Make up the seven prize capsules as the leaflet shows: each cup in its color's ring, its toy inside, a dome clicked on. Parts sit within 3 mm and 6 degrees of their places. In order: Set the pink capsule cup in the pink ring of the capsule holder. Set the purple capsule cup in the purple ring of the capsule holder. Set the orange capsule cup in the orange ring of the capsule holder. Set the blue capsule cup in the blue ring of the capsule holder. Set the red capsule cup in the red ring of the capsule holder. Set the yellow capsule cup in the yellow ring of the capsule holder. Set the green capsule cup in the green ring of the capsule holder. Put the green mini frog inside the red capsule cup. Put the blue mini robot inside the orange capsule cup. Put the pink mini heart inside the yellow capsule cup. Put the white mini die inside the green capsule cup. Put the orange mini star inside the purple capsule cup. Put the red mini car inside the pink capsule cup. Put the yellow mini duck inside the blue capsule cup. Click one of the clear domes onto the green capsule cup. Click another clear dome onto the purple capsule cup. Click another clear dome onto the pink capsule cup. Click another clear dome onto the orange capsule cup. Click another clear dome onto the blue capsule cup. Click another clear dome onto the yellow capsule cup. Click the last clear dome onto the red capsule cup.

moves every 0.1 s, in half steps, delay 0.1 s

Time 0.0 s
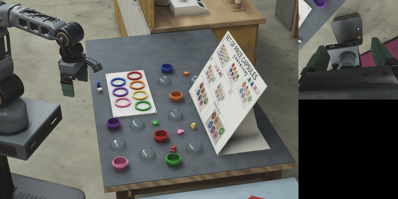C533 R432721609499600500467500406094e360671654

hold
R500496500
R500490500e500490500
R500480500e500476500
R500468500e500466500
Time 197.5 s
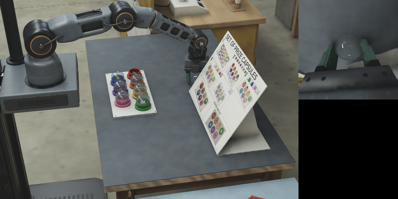C533 R544772699500600500598500481054e471684679

R496458500
R486428502
R469412505
R442426513
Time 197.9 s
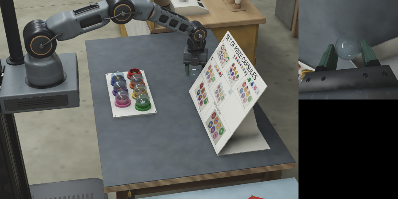C533 R541758699500600500598500481054e467671678

R414452518500500500500
R394478523
R382492524
R378500526
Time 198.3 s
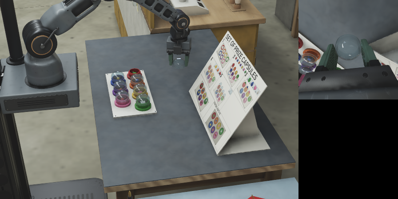C533 R520752704501600500598499481054e456650680

R376500527
R376502527
R378502526
R392504524
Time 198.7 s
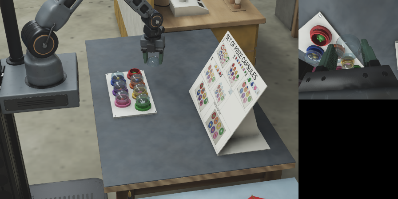C533 R493752710501600500598499481054e443638683

R407508522
R438514514
R466518506
R488512503
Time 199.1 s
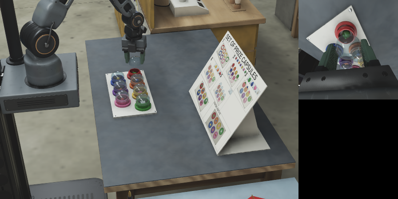C533 R479754713500600500598499481054e437635685

hold
R500500500
hold
R500502500
R500512500
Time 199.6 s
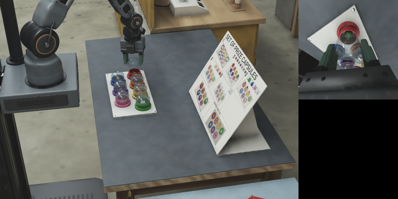C533 R478755713500600500598500481054e437635686

R502522499
R501526497
R501526497
R500520500
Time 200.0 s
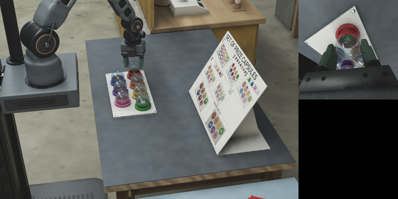C533 R478760713500600500598500481055e440638687

R500514500
R500508500
R500506500
R500506500502500499505
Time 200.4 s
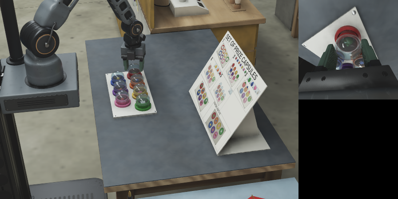C533 R478762713500600500598500481056e441639688

R500506500
R500504500500500500500
hold
hold
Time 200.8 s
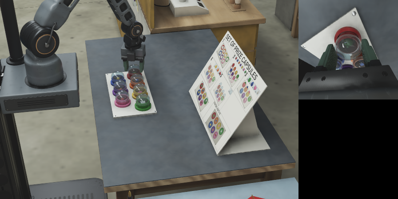C533 R478763713500600500598500481056e442640688

R500500500500500500490
hold
hold
R500504500
R500506500
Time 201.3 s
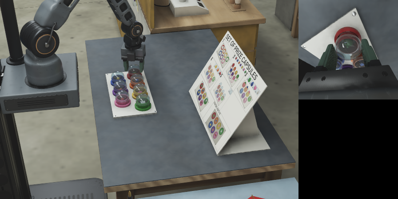C533 R478764713500600500598500481056e442640689

R500508500
R500512500
R500516500
R500522500
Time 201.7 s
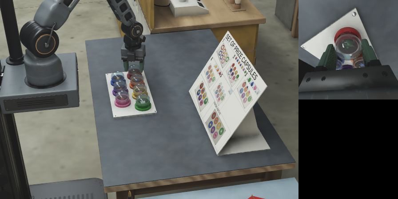C533 R478764713500600500598500481056e442640689

hold
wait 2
R500512500
R500506500498500501510
R500504500
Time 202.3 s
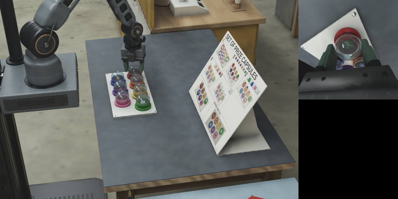C533 R478764713500600500598500481056e442641689

hold
hold
hold
hold
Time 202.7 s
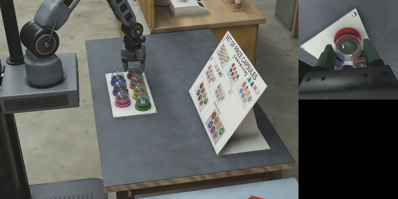C533 R478765713500600500598500481066e442641689

hold
hold
R499486498
R499466498500500500528
R500436500500498500500
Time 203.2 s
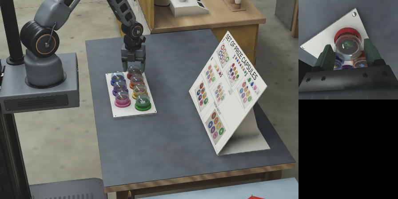C533 R478762713500600500598500481066e441639688

R498412501500494500500
R496396502500490500500
R496394502500488500500
R494406507500488500500
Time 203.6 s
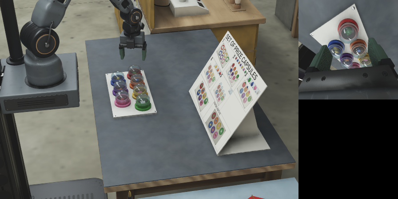C533 R478743713501600500599499486091e429628680

R490424511500490500500
R483450521501492502500
R475476533501492502500
R466492546498492501500
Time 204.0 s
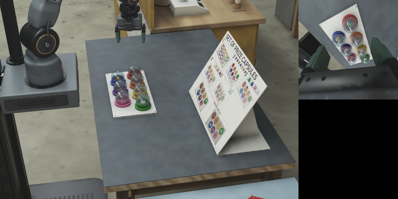C533 R475729716500600501600500493094e422624677

R459500551498494501500
R467504539500496500500
R481506522
R493506510
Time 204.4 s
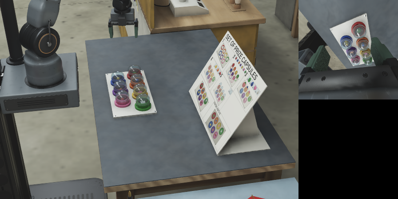C533 R468729726501600500600499497094e420624681

R499502503501498502500
R500500500
hold
hold
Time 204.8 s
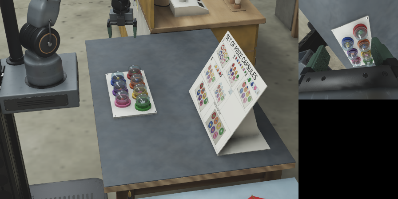C533 R468729726500600500600500498094e420625681

hold
hold
hold
hold
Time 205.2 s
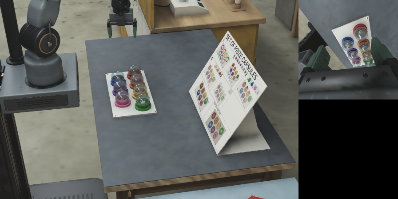C533 R468729726500600500600500498094e420625681

hold
hold
hold
hold
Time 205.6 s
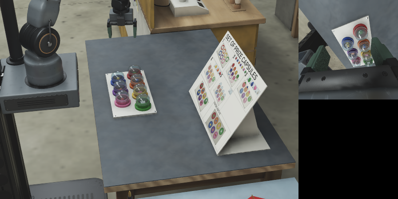C533 R468729726500600500600500498094e420625681

done
